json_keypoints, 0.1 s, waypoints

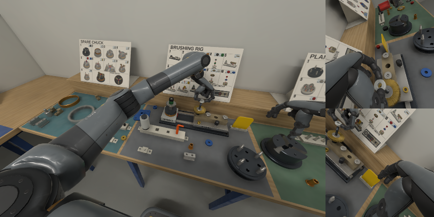R 499 -340 1084, -1 0 -100, 98 17 -1, 84, tips 17 -4 124, 28 97 125, 6 97 125, -13 40 66. L 637 -65 1032, -22 6 -97, -34 93 14, 10, tips 17 -27 108, 25 -63 109, 6 -45 64, -14 -43 56. Base. Head 15 42. Camera 131 21 1400, 72 19 -67, 26 -97 0
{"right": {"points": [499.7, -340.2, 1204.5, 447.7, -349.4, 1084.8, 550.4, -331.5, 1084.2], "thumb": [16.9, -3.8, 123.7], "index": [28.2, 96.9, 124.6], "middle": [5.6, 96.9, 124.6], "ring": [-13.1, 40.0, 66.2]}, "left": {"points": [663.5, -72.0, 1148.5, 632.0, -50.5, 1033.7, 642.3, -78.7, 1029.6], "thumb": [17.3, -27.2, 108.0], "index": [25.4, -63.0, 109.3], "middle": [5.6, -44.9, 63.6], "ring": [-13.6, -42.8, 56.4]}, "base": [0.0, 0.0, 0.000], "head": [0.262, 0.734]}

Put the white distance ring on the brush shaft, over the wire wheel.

{"right": {"points": [499.6, -339.5, 1204.6, 447.0, -349.1, 1085.0, 550.7, -330.8, 1084.2], "thumb": [16.9, -4.3, 123.7], "index": [28.1, 97.2, 124.6], "middle": [5.6, 96.7, 124.5], "ring": [-13.3, 40.0, 66.0]}, "left": {"points": [662.9, -69.6, 1142.5, 633.6, -53.9, 1026.8, 640.4, -72.6, 1024.2], "thumb": [18.3, -31.2, 106.0], "index": [24.4, -56.5, 105.8], "middle": [5.6, -44.9, 63.5], "ring": [-13.5, -42.8, 56.3]}, "head": [0.265, 0.734]}
